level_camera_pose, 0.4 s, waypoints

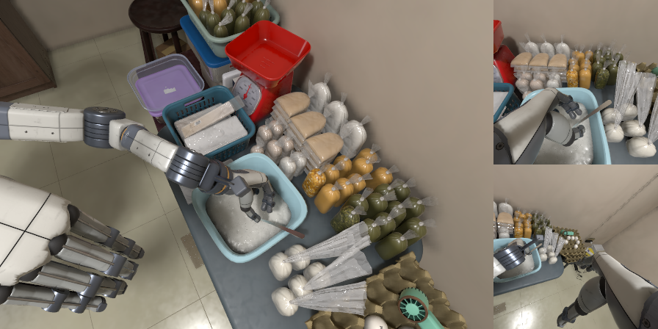R -163 280 61, 0 100 0, 96 0 -29, 96, tips 15 -12 123, 21 106 124, 4 106 125, -13 107 122, -28 104 102. L 49 582 190, 31 83 -47, -65 -17 -74, 18, tips 15 -30 124, 23 -63 125, 6 -64 125, -10 -40 66, -21 -39 59. Camera 712, 2 88 47, 100 -3 0
R459570265500600500596500471096t500500500i500500500m500500500r500500500l500500500 L512645298531583453435483426018t500500500i500500500m500500500r500500500l500500500

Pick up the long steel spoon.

L518656297532583454436483425019m500501500
